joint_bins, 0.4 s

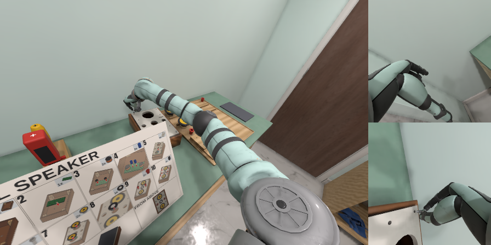R joints 77 49 -45 59 77 -65 5, 750 -298 115, 19 -27 -94, 87 49 3, 0, tips 13 29 105, 13 48 105, 5 37 60. L joints 57 127 -36 114 113 -58 53, 480 452 317, 13 3 -99, -97 -20 -14, 61, tips 13 11 103, 13 -89 104, 5 -37 63. Torso joints 162. Base. Head -43 29. Camera 184 -61 527, 51 -60 -62, -66 -73 16

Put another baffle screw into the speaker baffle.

127 127 129 125 129 131 123 0 128 128 128 128 128 128 128 128 128 128 128 128 128 128 128 128 193 128 128 128 128 128 128 128 128 128 128 128 128 128 128 128
